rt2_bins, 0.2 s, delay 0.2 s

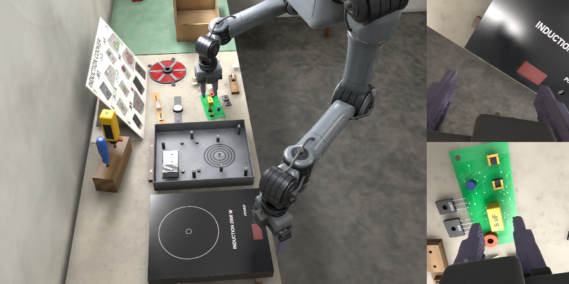R 222 -299 839, -2 0 -100, 100 -8 -2, 36. L 279 400 935, 0 0 -100, 17 -98 0, 94. Base. Camera 595 902 1900, -21 -65 -73, -95 31 0

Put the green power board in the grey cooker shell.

0 128 128 125 128 128 128 158 128 128 128 128 128 128 0 128 128 128
